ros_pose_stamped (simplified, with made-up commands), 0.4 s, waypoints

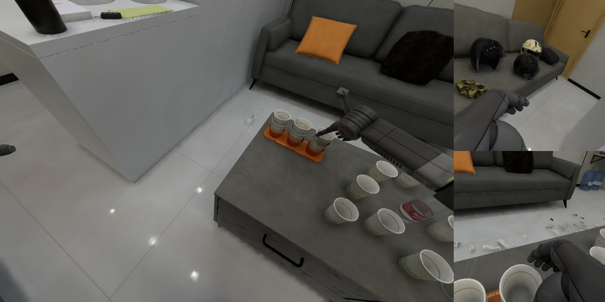R 734 -520 592, 47 8 -88, 17 -99 0, 78, tips 15 0 125, 21 93 126, 4 94 126, -12 94 121, -28 95 107. L 500 321 824, 80 22 -56, 27 -96 0, 96, tips 15 12 123, 21 -106 124, 4 -106 125, -13 -107 122, -28 -104 102. Base. Camera 329 -15 1029, 61 -15 -78, -14 -99 8
right_pose: {position: {x: 0.7344, y: -0.5198, z: 0.5924}, orientation: {x: -0.966, y: -0.081, z: -0.243, w: 0.019}}
right_gripper: {position: 0.0784}
right_thumb: {thumb_x: 0.0152, thumb_y: 0.0001, thumb_z: 0.1247}
right_index: {index_x: 0.0213, index_y: 0.0932, index_z: 0.1257}
right_middle: {middle_x: 0.0037, middle_y: 0.0938, middle_z: 0.1255}
right_ring: {ring_x: -0.0123, ring_y: 0.0938, ring_z: 0.1215}
right_little: {little_x: -0.0278, little_y: 0.0951, little_z: 0.1070}
left_pose: {position: {x: 0.5003, y: 0.3211, z: 0.8244}, orientation: {x: -0.875, y: -0.119, z: -0.464, w: 0.064}}
left_gripper: {position: 0.0960}
left_thumb: {thumb_x: 0.0150, thumb_y: 0.0120, thumb_z: 0.1231}
left_index: {index_x: 0.0211, index_y: -0.1057, index_z: 0.1242}
left_middle: {middle_x: 0.0040, middle_y: -0.1062, middle_z: 0.1253}
left_ring: {ring_x: -0.0126, ring_y: -0.1069, ring_z: 0.1215}
left_little: {little_x: -0.0281, little_y: -0.1044, little_z: 0.1022}
base: {forward: 0.0000, left: 0.0000, turn_left: 0.000}

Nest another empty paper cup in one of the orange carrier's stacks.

right_pose: {position: {x: 0.5797, y: -0.4865, z: 0.5947}, orientation: {x: -0.950, y: -0.197, z: -0.239, w: 0.046}}
right_gripper: {position: 0.0861}
right_thumb: {thumb_x: 0.0152, thumb_y: -0.0037, thumb_z: 0.1247}
right_index: {index_x: 0.0213, index_y: 0.0970, index_z: 0.1257}
right_middle: {middle_x: 0.0037, middle_y: 0.0977, middle_z: 0.1255}
right_ring: {ring_x: -0.0123, ring_y: 0.0976, ring_z: 0.1215}
right_little: {little_x: -0.0278, little_y: 0.0979, little_z: 0.1061}
left_pose: {position: {x: 0.5000, y: 0.3210, z: 0.8246}, orientation: {x: -0.875, y: -0.119, z: -0.464, w: 0.063}}
base: {forward: -0.0001, left: 0.0000, turn_left: 0.000}
